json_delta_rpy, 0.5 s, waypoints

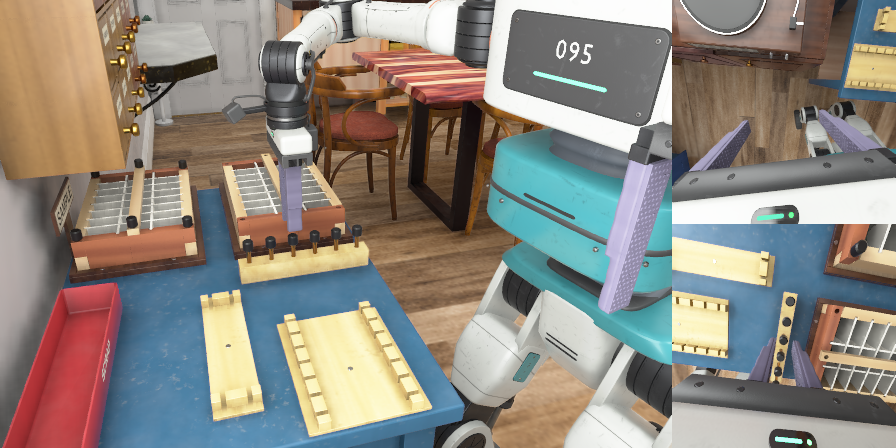R 350 -334 848, -1 0 -100, -21 -98 0, 30. L 330 290 1029, 0 0 -100, 0 -100 0, 128. Base. Camera 676 406 1263, -43 -77 -47, -87 49 0

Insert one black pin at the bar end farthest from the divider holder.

{"right": {"position": {"x": 0.2, "y": -0.1, "z": -35.3}, "rotation": {"roll": 0.1, "pitch": -0.4, "yaw": -0.9}}, "left": {"position": {"x": -0.1, "y": -0.2, "z": 0.2}}, "base": {"forward": -0.1, "left": 0.0, "turn_left": 0.0}}
